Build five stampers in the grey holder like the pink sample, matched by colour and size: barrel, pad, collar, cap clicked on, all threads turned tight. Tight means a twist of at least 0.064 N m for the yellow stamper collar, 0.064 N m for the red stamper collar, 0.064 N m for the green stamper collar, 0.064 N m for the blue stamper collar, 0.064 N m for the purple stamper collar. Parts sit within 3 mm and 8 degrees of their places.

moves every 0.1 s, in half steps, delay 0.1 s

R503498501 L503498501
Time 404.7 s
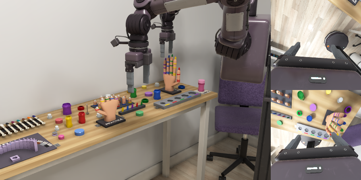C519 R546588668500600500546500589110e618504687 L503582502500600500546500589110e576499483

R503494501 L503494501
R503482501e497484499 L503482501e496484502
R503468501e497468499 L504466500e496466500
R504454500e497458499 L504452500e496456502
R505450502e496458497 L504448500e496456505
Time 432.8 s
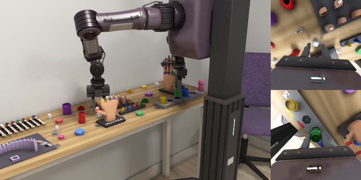C519 R561637652500600500487500599038e598538708 L455645599500600500599500517037e456531540

R503514500 L503516500
R503516500 L501510498e500514506
R503514500
R503512500500500500500
R503508500
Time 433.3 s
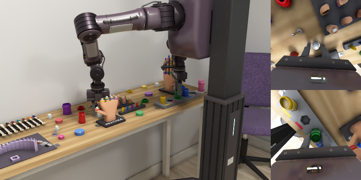C519 R561641652500600500488500599038e598540708 L455649599500600500599500516037e456533540

hold
hold
R503500500500500500510 L503498500500500500482
hold
hold
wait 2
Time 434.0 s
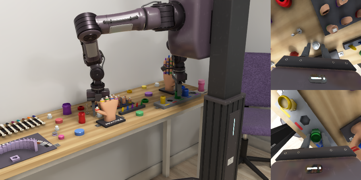C519 R561642652500600500487500599048e598540708 L455649599500600500599500516029e456533540

hold
R501496498 L503494500
R500480500 L504476501
R497462503 L506456502500500500497
R477462512e490470502 L519442508498502499500
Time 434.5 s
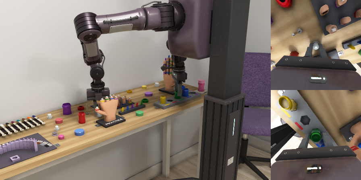C519 R561638652500600500487500599048e598538708 L455644599500600500599500516021e457532538

R449472525e474468496 L537436516498504499500
R419480539e464474493 L557446528499504502500
R397484549500492500500 L575462538499506502500
R392486555500460500500 L593478545500508500500
R397488556500428500500 L607490550500508500500
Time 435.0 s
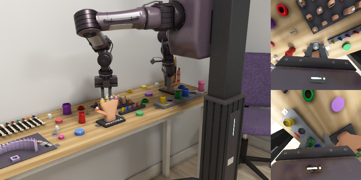C519 R541633662500600500481500598048e588531706 L469632606499600500599501512021e455530544

R410488562500410500500e450468481 L613494552500510500500e484508602
R427492569502404501500e463462484 L612494554500510500500e490506616
R448494574500414503500e476470488 L612492554498510499500e499512621
R467496572499430502500e487478491 L612492554498510499500e514518625
R483496559502452501500 L612494554500510500500e524516626
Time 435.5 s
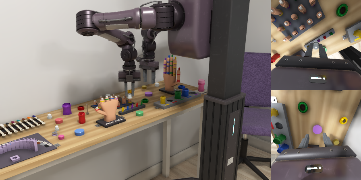C519 R519631682501600499413501549048e579523702 L502631623500600499600500502021e454533576

R493496539502474501500 L612494554501510498500e541496633
R500498518500488500500 L612494551501510498500e555494629
L610492552500510500500e569488625
L612492554500510500500e580488616
L610494553500510500500e583500597
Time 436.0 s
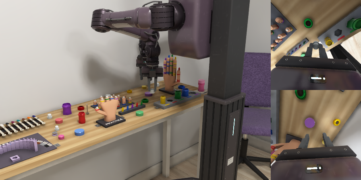C519 R518630688501600500407501538048e579521702 L532629638500600499600500492021e471532612

L606494551501512498500e587508580
L602496548501512498500e583506566
L587500540500510500500
L570504531
L547510522501500498500
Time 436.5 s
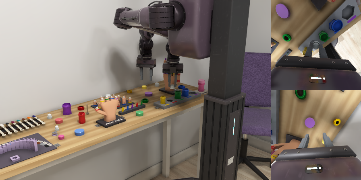C519 R518630688500600500407500538048e579521702 L558629651499600499599501484021e494534629

L525514511501496498500
L510510503
hold
L500498497
hold
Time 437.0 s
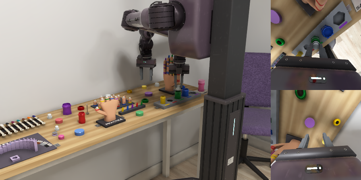C519 R518630688500600500407500538048e579521702 L561631652500600499599500486021e498536630

hold
hold
L498500496
R498500496 L497500495
hold
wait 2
